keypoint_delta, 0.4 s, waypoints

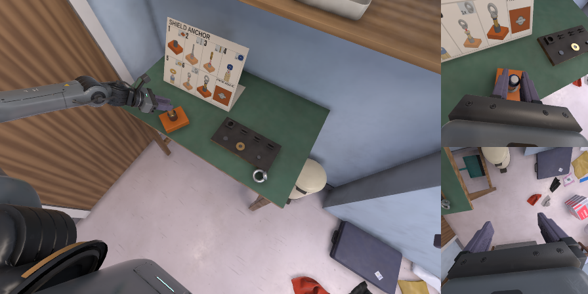R 523 437 -56, 0 100 2, 85 1 -53, 94. L -228 636 488, 66 69 31, 43 0 -90, 26. Base. Head 33 66. Camera 770, 0 91 41, 100 0 0

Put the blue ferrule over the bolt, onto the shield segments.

R500500500 L500500500506500489495500512 B500500500
